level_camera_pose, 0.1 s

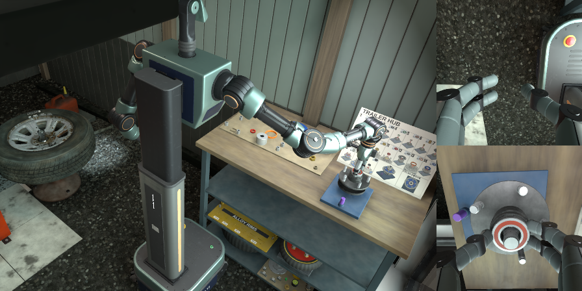R 679 1036 1183, 1 100 0, 57 -1 82, 41, tips 0 -29 145, 12 29 147, -12 30 147. L -315 1434 1533, -11 99 6, 73 12 -67, 30, tips 0 24 145, 12 -23 147, -12 -23 147. Base. Camera 2028, 4 62 79, 100 -6 0
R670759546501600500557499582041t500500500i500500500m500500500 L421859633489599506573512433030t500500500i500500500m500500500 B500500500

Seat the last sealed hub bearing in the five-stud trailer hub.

R670759545501600500557499582027t500513497i500489498m500488498
